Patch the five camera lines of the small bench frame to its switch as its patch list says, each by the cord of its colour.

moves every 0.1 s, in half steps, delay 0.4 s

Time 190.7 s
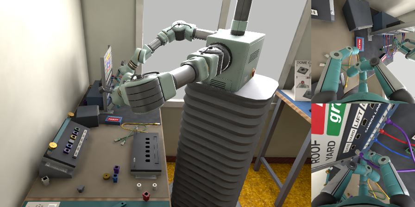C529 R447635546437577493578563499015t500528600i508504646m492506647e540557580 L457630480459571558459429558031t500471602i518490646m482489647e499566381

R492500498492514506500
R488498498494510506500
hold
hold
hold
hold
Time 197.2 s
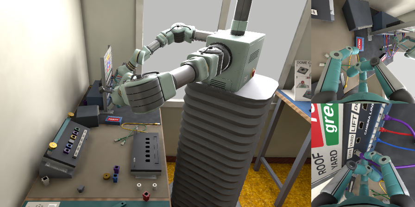C529 R444635546434575497574563475017t500528600i510505647m493509647e539560578 L457630480459571558459429558031t500471602i518490646m482489647e499566381

hold
R502496500498502500500
hold
hold
R502498500500500500500
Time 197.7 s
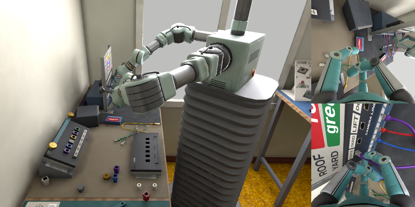C529 R443635546435576497574563475017t500528601i510505647m493509647e539560577 L457630480459571558459429558031t500471602i518490646m482489647e499566382

hold
hold
hold
R498494502
R494492502500498500500
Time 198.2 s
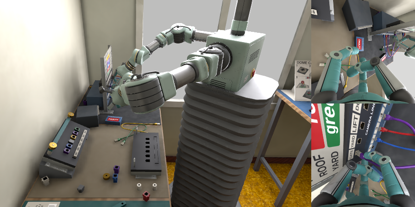C529 R443635546435576497574563475017t500528600i510505647m493509647e539560576 L457630480459571558459429558031t500471602i518490646m482489647e499566382

hold
R496494500
hold
hold
hold
R496494498500502500500
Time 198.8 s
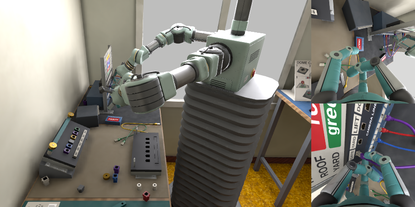C529 R442635546435576497574562475018t500528601i510506647m494510647e538561576 L457630480459571558459429558031t500471602i518490646m482489647e499566382

R492494498
R490492496500504500500
R488492496500504502500
hold
hold
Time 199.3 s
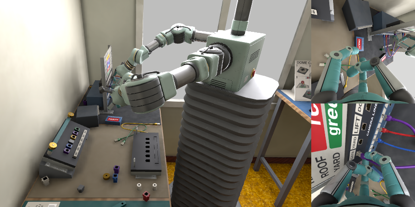C529 R442635546435576497574562475019t500528600i511507647m494511647e538561576 L457630480459571558459429558031t500471602i518490646m482489647e499566382

hold
hold
R490496496500502502500
R486494494
R486494494
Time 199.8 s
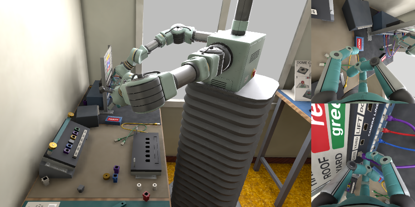C529 R441634546435576498574562474022t500528601i512509648m495514647e537561574 L457630480459571558460429558031t500471602i518490646m482489647e499566382

R486492496500502502500
Rt500500501
hold
Rt500500502
hold
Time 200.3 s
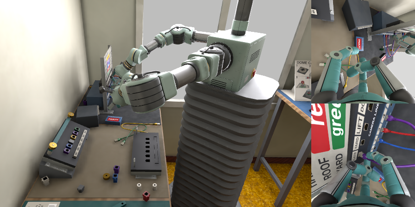C529 R440634546436577499574562473024t500528600i512511648m496515647e537561573 L457630480459571558460429558031t500471602i518490646m482489647e499566382

R498496496i483494493
R504498498
R512502500498500502500
R514502502
hold
